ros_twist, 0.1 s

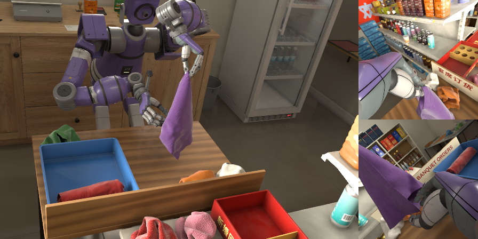R 554 7 168, 67 68 -31, 71 -70 0, 30, tips 15 25 124, 21 69 125, 4 69 125, -13 70 122. L 629 38 393, 31 -15 -94, -42 -91 0, 0, tips 14 -40 125, 22 -52 126, 4 -48 126, -13 -47 121. Base. Camera 1686 -533 927, -75 40 -52, 38 91 16

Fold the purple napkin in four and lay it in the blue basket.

right_twist: {linear: {x: 0.043, y: 0.036, z: -0.020}, angular: {x: 0.00, y: 0.00, z: 0.00}}
right_gripper: {position: 0.030}
right_thumb: {thumb_x: 0.000, thumb_y: 0.000, thumb_z: 0.000}
right_index: {index_x: 0.000, index_y: 0.000, index_z: 0.000}
right_middle: {middle_x: 0.000, middle_y: 0.000, middle_z: 0.000}
right_ring: {ring_x: 0.000, ring_y: 0.000, ring_z: 0.000}
left_twist: {linear: {x: 0.000, y: 0.000, z: 0.000}, angular: {x: 0.00, y: 0.00, z: 0.00}}
left_gripper: {position: 0.000}
left_thumb: {thumb_x: 0.000, thumb_y: 0.000, thumb_z: 0.000}
left_index: {index_x: 0.000, index_y: 0.000, index_z: 0.000}
left_middle: {middle_x: 0.000, middle_y: 0.000, middle_z: 0.000}
left_ring: {ring_x: 0.000, ring_y: 0.000, ring_z: 0.000}
cmd_vel: {linear: {x: 0.000, y: 0.000}, angular: {z: 0.00}}
